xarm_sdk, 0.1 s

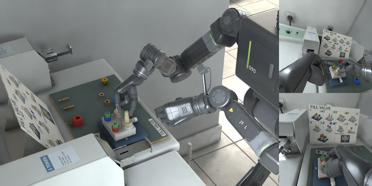R 491 -190 119, 21 47 -86, 91 -42 -1, 4, tips 16 33 124, 16 59 125, 7 45 63, -10 42 56, -22 41 51. L 430 -42 214, 7 -82 -58, -100 -8 0, 6, tips 15 -31 124, 15 -63 126, 6 -43 74, -10 -40 66, -21 -39 59. Base. Camera 1008 991 1141, -35 -73 -59, -89 46 -3
right.set_servo_cartesian([491.4, -189.6, 118.7, -179.2, -30.6, 64.4])
right.set_gripper_position(35)
right.move_thumb(15.7, 33.2, 124.4)
right.move_index(15.7, 59.5, 125.3)
right.move_middle(6.7, 44.9, 63.0)
right.move_ring(-9.9, 42.3, 56.0)
right.move_little(-21.6, 41.3, 51.0)
left.set_servo_cartesian([429.8, -41.9, 214.1, -179.7, -54.9, -85.7])
left.set_gripper_position(57)
left.move_thumb(15.1, -31.5, 124.1)
left.move_index(15.3, -62.6, 125.6)
left.move_middle(5.9, -43.3, 74.1)
left.move_ring(-10.0, -40.0, 65.9)
left.move_little(-21.4, -39.3, 59.2)
base.move(0.0, 0.0, 0.0)

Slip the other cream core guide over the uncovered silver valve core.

right.set_servo_cartesian([492.2, -189.9, 118.6, -179.0, -30.5, 64.4])
right.set_gripper_position(41)
right.move_thumb(15.7, 32.2, 124.4)
right.move_index(15.7, 60.5, 125.3)
right.move_middle(6.7, 44.3, 63.6)
right.move_ring(-10.0, 42.5, 55.7)
right.move_little(-20.9, 40.4, 51.8)
left.set_servo_cartesian([429.7, -42.0, 214.2, -179.7, -54.8, -85.7])
left.set_gripper_position(59)
left.move_thumb(15.6, -31.5, 124.0)
left.move_index(15.1, -62.4, 124.9)
left.move_middle(6.2, -43.4, 73.8)
left.move_ring(-10.0, -40.0, 65.8)
left.move_little(-21.1, -39.4, 59.3)
